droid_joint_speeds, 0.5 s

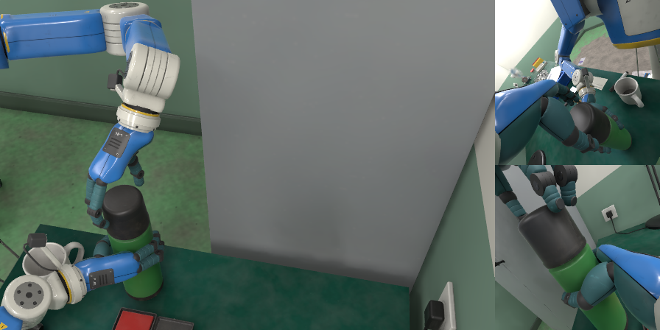R joints 16 63 -50 137 -13 -29 145, 445 -43 136, 17 93 -31, 98 -18 0, 51, tips 17 17 123, 22 82 124, 5 84 125. L joints 79 36 -53 98 113 -81 -42, 441 -64 262, 0 0 -100, 50 87 0, 83, tips 15 2 124, 21 -95 125, 4 -97 125. Torso joints 542. Camera 659 -627 909, -1 71 -71, 100 2 0

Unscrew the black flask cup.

[0.00, 0.00, 0.00, -0.01, 0.00, 0.00, 0.00, 0.62, 0.000, 0.000, 0.000, 0.000, 0.000, 0.000, 0.000, 0.000, 0.000, -0.04, -0.01, -0.06, 0.00, -0.02, 0.04, -0.08, 0.31, 0.000, -0.013, 0.000, 0.000, 0.014, 0.000, 0.000, 0.016, 0.000, 0.002]
